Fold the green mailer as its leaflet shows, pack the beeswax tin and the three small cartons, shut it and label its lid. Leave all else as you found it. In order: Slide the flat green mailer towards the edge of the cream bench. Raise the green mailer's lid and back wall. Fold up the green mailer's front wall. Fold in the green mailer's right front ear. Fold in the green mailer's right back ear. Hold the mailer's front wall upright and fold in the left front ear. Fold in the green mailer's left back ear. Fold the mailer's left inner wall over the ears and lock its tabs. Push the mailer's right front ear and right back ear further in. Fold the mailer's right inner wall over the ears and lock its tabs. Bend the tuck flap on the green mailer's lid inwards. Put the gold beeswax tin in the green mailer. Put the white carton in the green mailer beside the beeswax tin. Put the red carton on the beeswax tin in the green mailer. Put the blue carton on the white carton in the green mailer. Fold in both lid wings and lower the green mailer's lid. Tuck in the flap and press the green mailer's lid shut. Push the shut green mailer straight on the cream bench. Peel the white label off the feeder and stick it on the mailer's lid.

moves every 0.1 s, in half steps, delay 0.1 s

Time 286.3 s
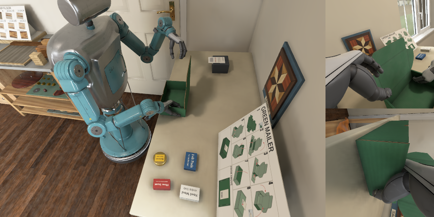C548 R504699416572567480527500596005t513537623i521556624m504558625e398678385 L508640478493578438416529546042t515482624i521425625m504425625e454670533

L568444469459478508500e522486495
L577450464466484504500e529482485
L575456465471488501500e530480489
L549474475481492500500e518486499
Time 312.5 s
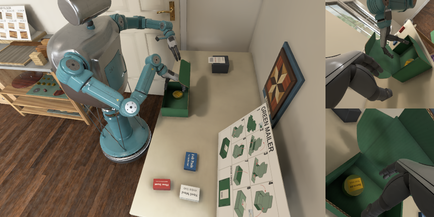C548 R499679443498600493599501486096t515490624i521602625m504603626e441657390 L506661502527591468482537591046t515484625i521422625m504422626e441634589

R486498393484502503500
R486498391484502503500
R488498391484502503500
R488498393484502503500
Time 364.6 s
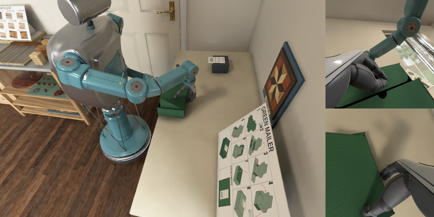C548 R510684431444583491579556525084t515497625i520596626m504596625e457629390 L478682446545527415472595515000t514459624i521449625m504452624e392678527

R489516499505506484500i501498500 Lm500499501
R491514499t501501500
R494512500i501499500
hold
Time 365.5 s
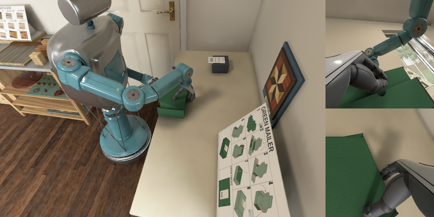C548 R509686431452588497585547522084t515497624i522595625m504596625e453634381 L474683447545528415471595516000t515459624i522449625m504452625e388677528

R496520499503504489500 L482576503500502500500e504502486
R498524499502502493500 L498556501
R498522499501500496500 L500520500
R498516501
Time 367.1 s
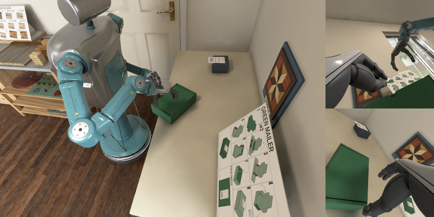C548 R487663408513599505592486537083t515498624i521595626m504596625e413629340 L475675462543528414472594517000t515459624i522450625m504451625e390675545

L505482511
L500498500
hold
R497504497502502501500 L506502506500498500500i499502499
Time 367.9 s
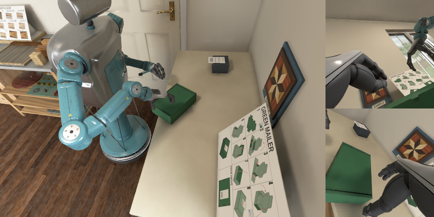C548 R479669403505599514595491529083t515498624i521595626m504596625e401627335 L485672473549532419469593518005t515464624i522443626m504445625e394674549

R445568464520522519500 L576508571509478503500i499490499m500489500
R460576479515522514500 L575506569510478505500m500497499
R480584498509522508500 L577506566510478505500t500501500
R500582513503522503500 L577506566512478505500
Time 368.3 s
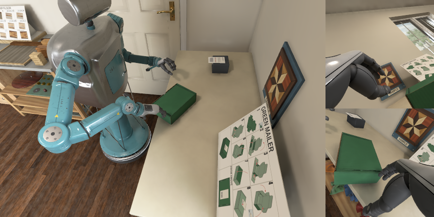C548 R468684397497596527599500512083t515498624i521595626m504596625e391627334 L501673488560539430463591519031t515477624i521431626m504431626e401674554

R518560524500514500500 L575506569511478503500t500499500
R531534526498506501500 L575506569509478503500e542492527
R538514522 L575506567510478505500e547488530
R541504512 L577506568512478505500
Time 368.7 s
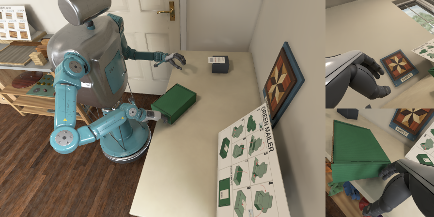C548 R473695402498596528600501504083t515498624i521595626m504596625e397637339 L518675503568546443458588520031t515476624i521430626m504431626e411673560

R544500507i500502499e537512512 L575506569512478505500
R544500507e537510512 L575506567510478505500
R545500511e536512516 L577506566510478505500
R543500512 L577506566509480503500
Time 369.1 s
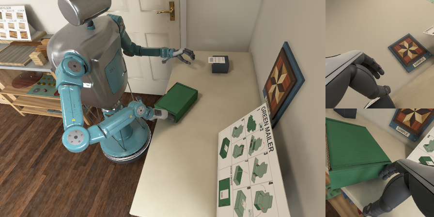C548 R482695404498596528600501504083t515498624i521595625m504596625e405640342 L535677518574552458451585520031t515476624i521430626m504431626e422670564

R541498512i500502500 L575506567511480503500
R542500514 L571506562510480505500
R541500519 L546502540507486504500
R536498516
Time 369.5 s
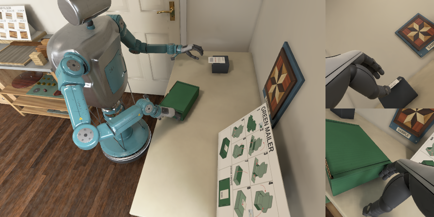C548 R491695406498596528600501504083t515498624i520596625m504596625e412643346 L550678532577557472446582518031t515476624i521430626m504431626e432667565

R519484494499500498500i501501500
R499470471497496497500t500504500i501498500m500498500
R494448473491486490500t500506500i500495500m500495500
R501430489485474484500t500506500i500495500 L500500500
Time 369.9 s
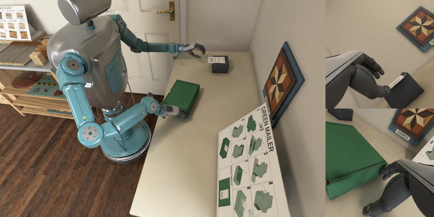C548 R494691404499597526600499506081t515500624i521596625m504595625e413639344 L551678532578557474446582519031t515476624i521430626m504431626e432667565

R504422501482468481500t500506500i500495500m500495500
R505420503481464479500t500506500i500495500m500495500
R506420505479464479500t500506500i500495500m500495500
R506426505482468481500t500505500i500495500m500495500
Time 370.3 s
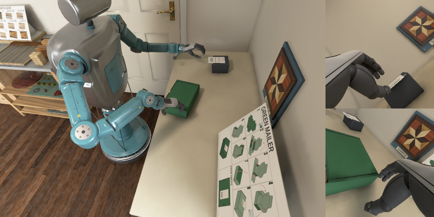C548 R495674404509599513594487531067t516507624i521589625m504589625e414632341 L551678533578557474446582519031t515476624i521430626m504431626e432667565

R503454503488480487500t500505500i500495500m500495500e506474492
R502484501t500505500i500495500m500495500
R500500500500498500500i500495500m500495500
R500502500t500504500i500495500m500495500
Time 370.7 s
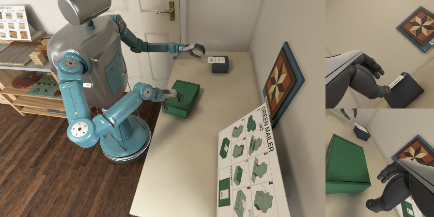C548 R496666404515599507589483543055t516513624i521583625m504583626e415628340 L551678533578557474446582519031t515476624i521430626m504431626e432667566

Rt500504500i500495500m500495500
Ri500495500m500495500
Rt500503500i500495500m500495500
Rt500503500i500495500m500495500
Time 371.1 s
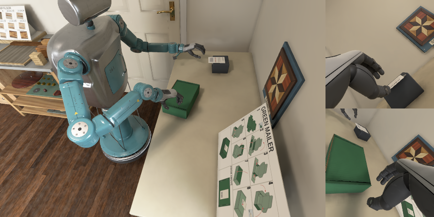C548 R496666404515599507589483543046t516517624i521577625m504577626e415628340 L551678533578557474446582519031t515476624i521430626m504431626e432667566

Rt500503500i500495500m500495500
Rt500504500i500495500m500494500
Ri500495500m500495500
Rt500504500i500495500m500494500
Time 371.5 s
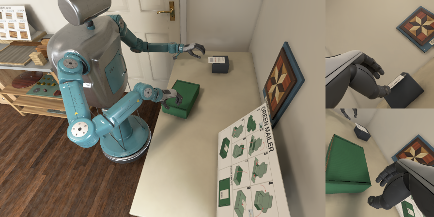C548 R496666404515599508589483543036t516520624i521571625m504571626e415628340 L551678533578557474446582519031t515476624i521430626m504431626e432667566

Rt499504500i500495500m500494500
Ri500495500m500494500
Rt500504500i500495500m500494500
Rt500504500i500495500m500494500
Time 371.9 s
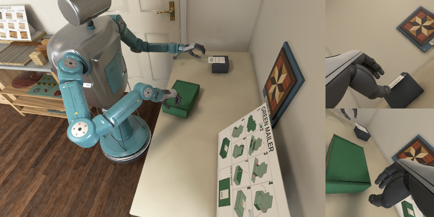C548 R496667404515599508589483543025t515524624i521565625m504564626e415628340 L551678533578557474446582519031t515476624i521430626m504431626e432667566

Rt500504500i500495500m500494500
Rt500504500i500495500m500494500
Rt500505500i500495500m500494500
Rt500505500i500495500m500494500
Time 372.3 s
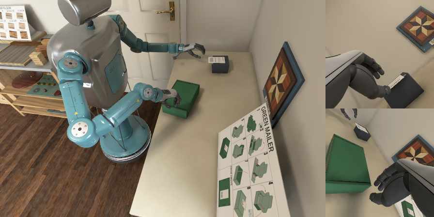C548 R496666404515599508589483543015t515529624i521559626m504557626e415628340 L551678533578557474446582519031t515476624i521430626m504431626e432667566

Rt500505500i500494500m500495500
Rt500505500i500494500
Rt500505500i500495499m500498499
Rt500505500
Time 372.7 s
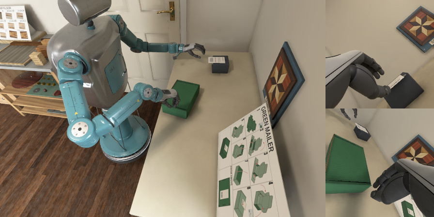C548 R496666404515599508589483543003t515534624i521553626m504551626e415628340 L551678533578557474446582519031t515476624i521430626m504431626e432667566

Rt500505500i500498500 L512514492498490494500
Rt500505500 L528532481496476489500
Rt500505500 L539538476496474489500
Rt500505499i500496499m500499500 L544532478499480490500
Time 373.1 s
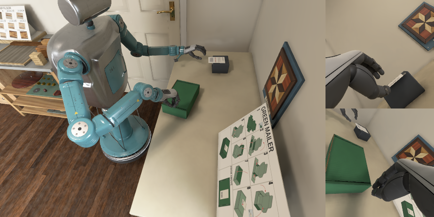C548 R496667404515599507589483543000t515539625i521551626m504550625e415628340 L555682530583553481448585512031t515476624i521430626m504431626e433676546

Rt501513495i499491496m500496498 L545520484500488494500
Rt501510496i499492497m500497499 L545512488e544492459
Rt500503499i500497499m500499500 L530504495e533490490
Rt501503499 L512502498
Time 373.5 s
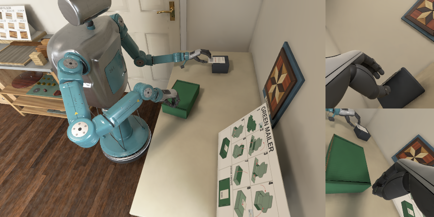C548 R496667404515599507589483543000t515542624i521551626m504549625e415628340 L565686528586550487451587508031t515476624i521430626m504431626e442676534

hold
Rt501503499 Lt500498500i500502500m500502500
R500500500 Lt500495500i500506500m500506500
Lt500495500
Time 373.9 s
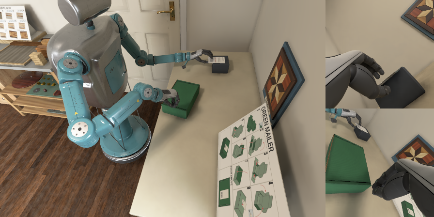C548 R496667404515599508589483543000t515541624i522551626m504549625e415628340 L565686527586550487451587508029t515475624i521431626m504431626e442676534

Lt500495500i500506500m500506500
Ri500498499 Lt500495500i500506500m500506500
Lt500496500i500506500m500506500
Lt500495500i500506500m500506500
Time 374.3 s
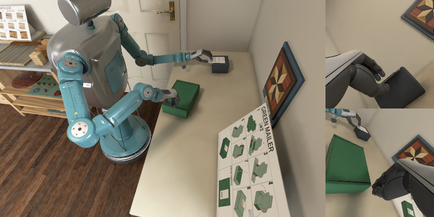C548 R496666404515599508589483543000t515541624i522551626m504549625e415628340 L565686527586550487451587508015t515469625i521439626m504439626e442676534

Lt500495500i500506500m500506500
Rt500503499i499497499 Lt500495500i500506500m500506500
Rt500504499 Lt500495500i500507500m500506500
Lt500495500
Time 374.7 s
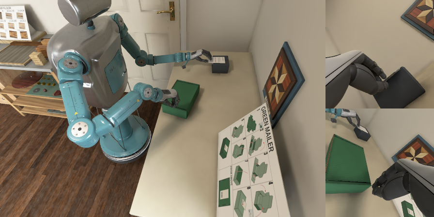C548 R496666404515599508589483543000t515541624i522551626m504549625e415628340 L565686527586550487451587508003t515464625i521445626m504446626e442676534

L504490501t500498499m500502499
L510478499t501487495i499509496m500505497
L516468497t503477490i499515493m501508495
L516464497t503473487i498517491m501509495
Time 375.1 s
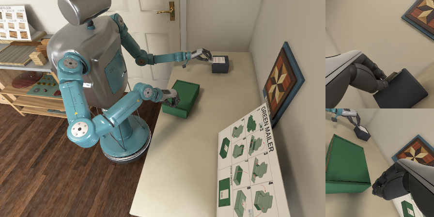C548 R496666404515599508589483543000t515541624i521551626m504549625e415628340 L566683527586550487451587508000t515461624i521450625m504449625e443675536

L518456499
Rt501503499 L522448497m500509495
L524444497i496517492
L520440496t503476489
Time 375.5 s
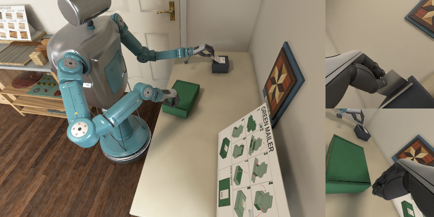C548 R496666404515599508589483543000t515541624i521551626m504549625e415628340 L571673527586550487451587508000t516459623i523450625m504449625e448671544

Rt500503499 L512424498
L504406501e525440589
L498428501e518452566
L498470499
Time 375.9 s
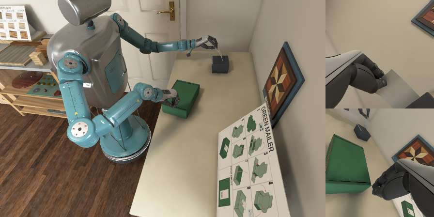C548 R496666404515599508589483543000t515541624i521551626m504549625e415628340 L573656527586550487451587508000t515459623i521450625m503449625e453660560

hold
hold
hold
hold
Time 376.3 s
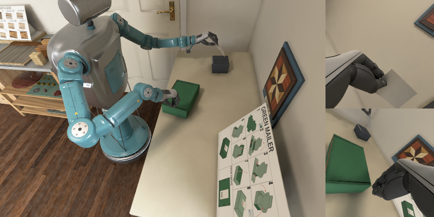C548 R496666404515599508589483543000t515541624i521551626m504549625e415628340 L573654526586550487451587508000t515459623i521450625m503449625e453660561

L472502465500504500500
L444502432500508500500
L431502417501508502500e471518501
L433502416501508502500i499518490
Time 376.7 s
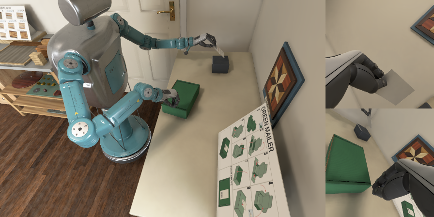C548 R496666404515599508589483543000t515541624i521551626m504549625e415628340 L565655517585550484451587510000t515459623i521450625m503449625e449662562

L434504415501508502500
L434504415500508500500
L434502415500510500500
L434502415500510500500e482524474
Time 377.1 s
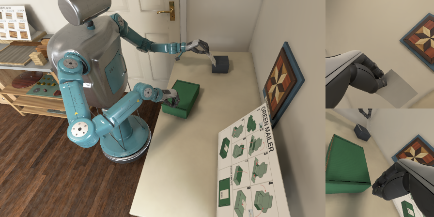C548 R496666404515599508589483543000t515541624i521551626m504549625e415628340 L551655499584551479451586512000t515459623i520450625m503449625e444666559

L434502415501508502500e481526466
L433504416501508502500
L433502416500508500500
L435502417500508500500
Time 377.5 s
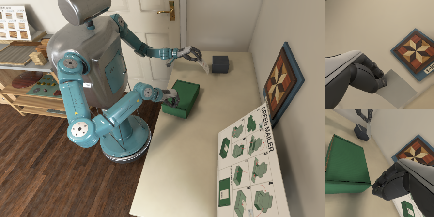C548 R496666404515599508589483543000t515541624i521551626m504549625e415628340 L536656481582552475451586516000t515459623i520450625m503449625e440671551

L435502417501510502500e482524455
L434504415501510502500e480524450
L433504416501508502500
R502500501500498500500 L433502416500508500500
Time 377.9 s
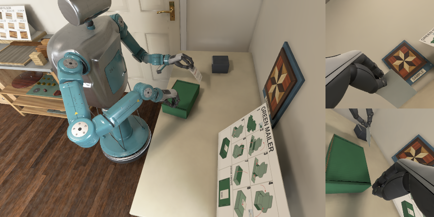C548 R496666404515599507589483543000t515541624i521551626m504549625e415628340 L522656463580552470451585519000t515459623i520450625m503449625e436676541

R510502514501484498500 L434502415498510501500
R519506528503466495500 L438506419501508502500
R525508534505458494500 L450522432501506502500e489508464
R525508534505458494500 L464538450500506500500e492504481
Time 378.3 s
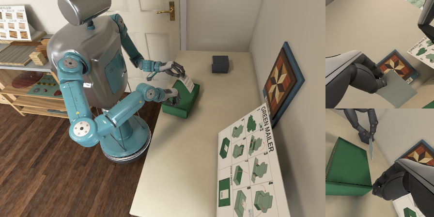C548 R499667408516598511580481557000t515541624i521551626m504549625e419629342 L508657445577553465452585522000t515459623i520450625m503449625e433679530

R526508536505458496500 L478550475
R523506535505462494500 L484554496
R515502521503476495500 L481550508t503477489i499518491
R504502507 L474546512501502502500
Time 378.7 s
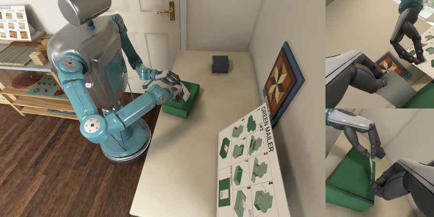C548 R504669415515597519560476576000t515541624i521551626m504549625e425631346 L503668441577553464452585522000t515459623i520450625m503449625e428680531

R500500500500498500500 L474542512
L476540511501500504500e464502511
L478538511502500506500e462502507
L480534510e473502508
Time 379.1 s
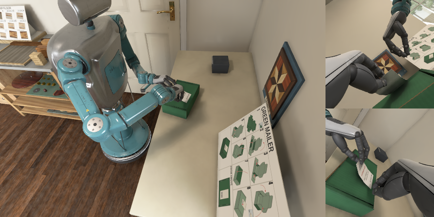C548 R504669415514597519559476577000t515541624i521551626m504549625e426631346 L498677444576555464451584523000t515459623i521450625m503449625e421681534

L490522507e487500506
L497510503501498502500e496500501
hold
hold
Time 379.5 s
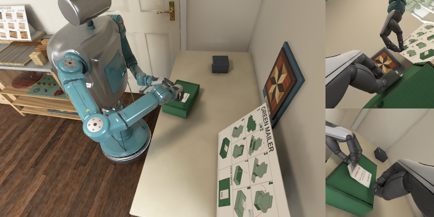C548 R504669415515597519559476577000t515541624i521551626m504549625e425631346 L496681445575556464449583524000t515459623i522450625m503449625e419681535

hold
hold
L500498500
hold
